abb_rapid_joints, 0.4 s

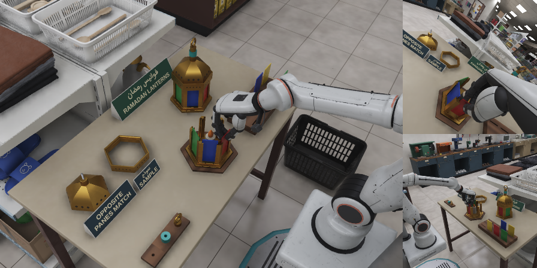R joints 4 -23 133 -5 36 -16, 501 1 138, 4 -1 -100, 100 0 4, 0, tips 21 57 176, 34 77 178, 9 77 177, -15 61 79, -31 60 72. Torso joints 385. Base. Camera 155 743 1059, 34 -57 -75, -83 -56 5
MoveAbsJ [3.5,-23.1,133.0,-5.3,35.6,-15.6], vmax, fine, tool0;
g_MoveTo 0.0;
Set_thumb [21.5,56.6,176.1];
Set_index [34.1,77.0,177.8];
Set_middle [8.9,77.0,177.3];
Set_ring [-14.7,61.2,79.4];
Set_little [-31.4,60.1,72.3];
Set_torso [384.6];
Set_base [0.0,0.0,0.0];

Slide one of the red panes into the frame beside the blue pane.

MoveAbsJ [3.4,-22.9,134.0,-4.8,33.8,-15.1], vmax, fine, tool0;
g_MoveTo 4.8;
Set_thumb [21.3,53.4,176.5];
Set_index [34.2,80.2,177.8];
Set_middle [8.9,80.1,177.7];
Set_ring [-15.0,61.7,79.0];
Set_little [-30.8,60.0,72.3];
Set_base [-0.1,0.0,0.0];
